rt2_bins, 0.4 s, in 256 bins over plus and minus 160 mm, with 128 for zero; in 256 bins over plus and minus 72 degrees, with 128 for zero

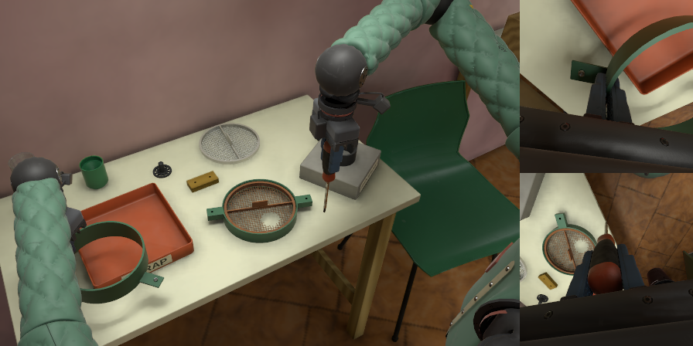R 509 -9 285, 0 0 -100, -80 60 0, 28. L 920 376 97, 0 0 -100, -96 -29 0, 4. Camera 190 665 940, 43 -59 -68, -81 -59 -1

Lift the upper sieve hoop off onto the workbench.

0 128 128 128 128 128 128 255 163 195 124 128 128 115 255
